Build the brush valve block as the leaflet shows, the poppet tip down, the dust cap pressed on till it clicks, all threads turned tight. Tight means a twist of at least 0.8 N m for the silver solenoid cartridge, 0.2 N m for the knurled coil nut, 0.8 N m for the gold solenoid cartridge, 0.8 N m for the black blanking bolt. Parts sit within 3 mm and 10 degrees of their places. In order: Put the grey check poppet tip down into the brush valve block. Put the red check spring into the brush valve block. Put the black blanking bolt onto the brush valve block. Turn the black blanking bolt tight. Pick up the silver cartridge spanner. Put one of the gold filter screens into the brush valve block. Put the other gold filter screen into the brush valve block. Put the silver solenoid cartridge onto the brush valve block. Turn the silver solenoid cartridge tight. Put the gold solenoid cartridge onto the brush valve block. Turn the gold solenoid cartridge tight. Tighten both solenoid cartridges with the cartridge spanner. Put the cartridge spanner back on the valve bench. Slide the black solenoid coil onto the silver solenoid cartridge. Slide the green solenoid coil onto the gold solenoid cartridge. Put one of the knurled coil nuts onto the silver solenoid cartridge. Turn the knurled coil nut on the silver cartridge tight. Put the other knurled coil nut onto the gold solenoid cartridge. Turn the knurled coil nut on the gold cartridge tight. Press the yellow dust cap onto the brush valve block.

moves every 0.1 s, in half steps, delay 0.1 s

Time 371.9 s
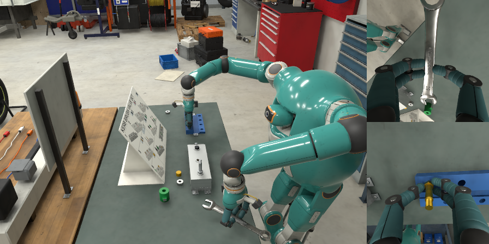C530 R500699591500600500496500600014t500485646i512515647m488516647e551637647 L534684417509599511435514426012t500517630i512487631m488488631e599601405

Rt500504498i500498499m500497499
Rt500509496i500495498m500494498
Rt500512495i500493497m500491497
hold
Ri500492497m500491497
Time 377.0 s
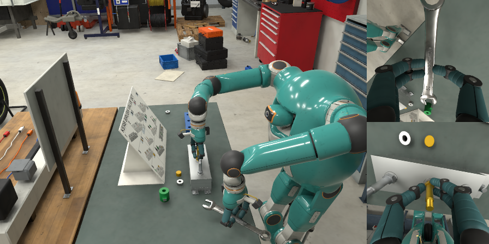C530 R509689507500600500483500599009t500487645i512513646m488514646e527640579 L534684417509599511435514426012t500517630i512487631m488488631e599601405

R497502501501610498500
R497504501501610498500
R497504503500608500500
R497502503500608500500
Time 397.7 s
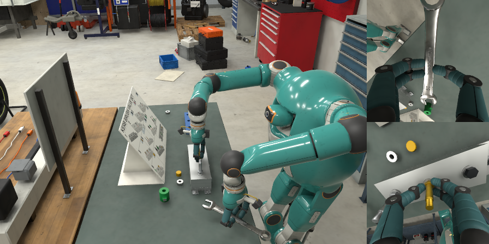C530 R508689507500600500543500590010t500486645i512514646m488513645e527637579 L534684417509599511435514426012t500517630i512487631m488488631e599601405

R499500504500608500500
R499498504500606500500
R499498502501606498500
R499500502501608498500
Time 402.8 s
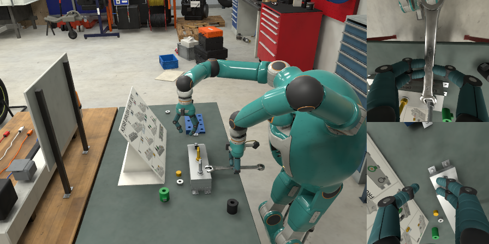C530 R496684551499600500595501468034t500474645i512525647m488525647e531631617 L544691489500599514498514401012t500517630i512487631m488488631e577586432

L489510503
L489508503
L490502499
L487498496
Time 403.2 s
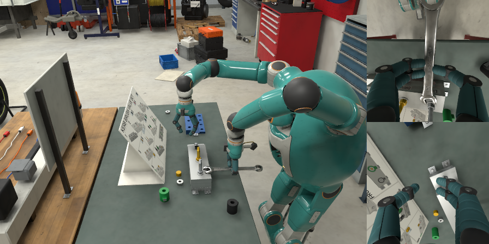C530 R496684551500600500595500468034t500474645i512525647m488525647e531631617 L542693489500599514498514401012t500517630i512487631m488488631e575588433

L485498495500498500500
L483498495
L483498495
L489498496
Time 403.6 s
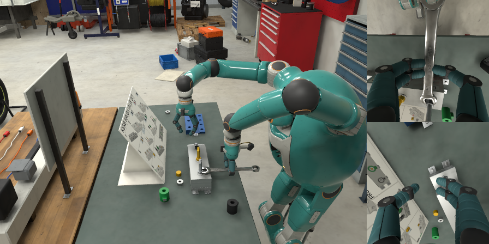C530 R496684551499600500595501468034t500474645i512525647m488525647e531631617 L539693488500599514499514401012t500517630i512487631m488488631e575589433

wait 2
L500500500
hold
L494500498
L489498496
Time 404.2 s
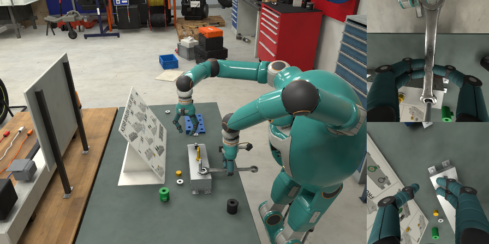C530 R496684551499600500595501468034t500474645i512525647m488525647e531631617 L538693488500599514499514401012t500517630i512487631m488488631e574589433

L489498496
L490500497500502500500
L495500490500510500500
L499498483500518500500
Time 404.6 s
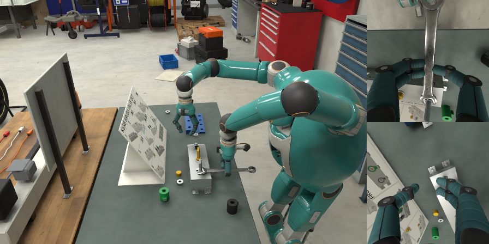C530 R496684551499600500595501468034t500474645i512525647m488525647e531631617 L536693487500599514497514401012t500517630i512487631m488488631e574590432

L500498481500522500500
L498498480500522500500
L498500480500522500500
L496500480499524502500
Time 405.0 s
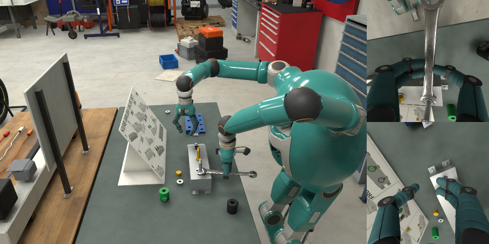C530 R496684551499600500595501468034t500474645i512525647m488525647e531631617 L535693483503599514482514403012t500517630i512487631m488488631e575593429

L496498480497524501500
L494498479500524500500
L495498477500524500500
L493498477499522502500
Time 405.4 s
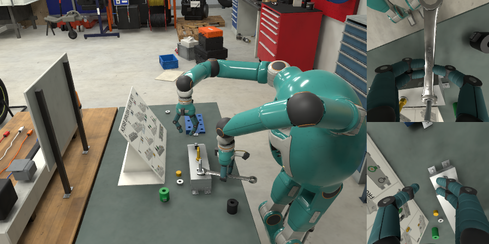C530 R496684551499600500595500468034t500474645i512525647m488525647e531631617 L535693478505599513463514408012t500517630i512487631m488488631e576595425

L490500478499524502500
L490500478500524500500
L489498475500524500500i500516489
L487498475499522502500
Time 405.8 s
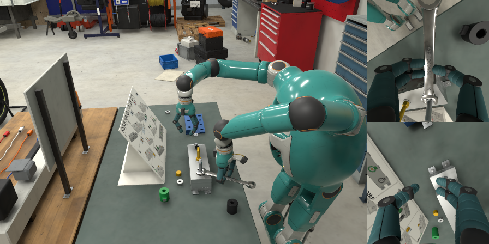C530 R496684551499600500595501468034t500474645i512525647m488525647e531631617 L533693475507599512450514414013t500517630i512487631m488487631e576597424

L491498482499516502500
hold
hold
L498500499497492501500
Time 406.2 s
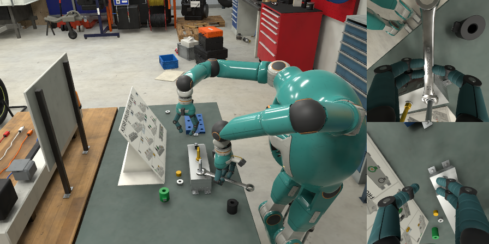C530 R496684551499600500595501468034t500474645i512525647m488525647e531631617 L533693474508599512443514419013t500516630i512486631m488487632e577598423

L503500505497484501500
L503498503500488500500
L506498502
L509498499
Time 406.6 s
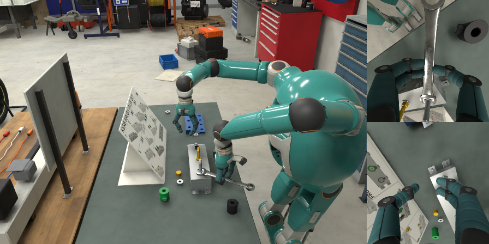C530 R496684551499600500595501468034t500474645i512525647m488525647e531631617 L533693474507599512450514415012t500517630i512487631m488487631e577598423

L509498497
L507500498
L502500501
hold
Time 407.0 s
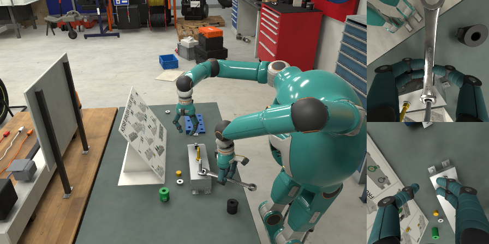C530 R496684551500600500595500468034t500474645i512525647m488525647e531631617 L535693474507599512450514415012t500517630i512487631m488487631e578597423

hold
L509498499
L518498495
L523500495
L525500493e515488492
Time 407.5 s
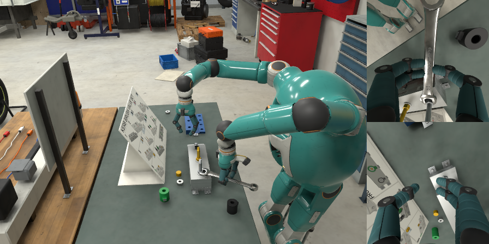C530 R496684551500600500595500468034t500474645i512525647m488525647e531631617 L537693473507599512450514415012t500517630i512487631m488487631e579597421

L525498495
R500500500 L520498496
L514498496
L511496499
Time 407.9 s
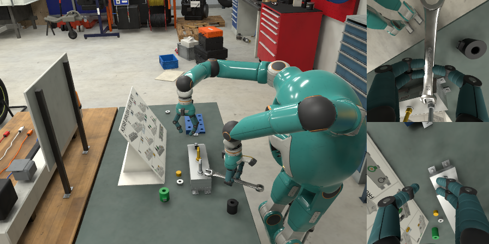C530 R496684551499600500595500468034t500474645i512525647m488525647e531632617 L541693472507599512450514415012t500517630i512487631m488487631e582595420

L507480511500496500500
L503466530500492500500
L502476566500482500500
L505498598500470500500
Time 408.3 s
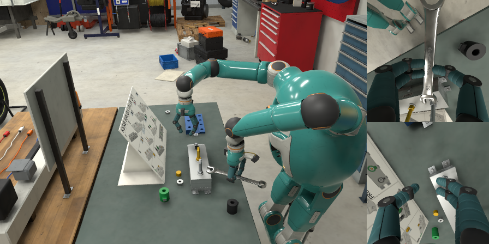C530 R496684551499600500595501468034t500474645i512525647m488525647e531632617 L543689475507599512452514413012t500517630i512487631m488487631e583593421

L504508613500466500500
L503508610502468501500
L504512585502476501500
L503514556502482501500
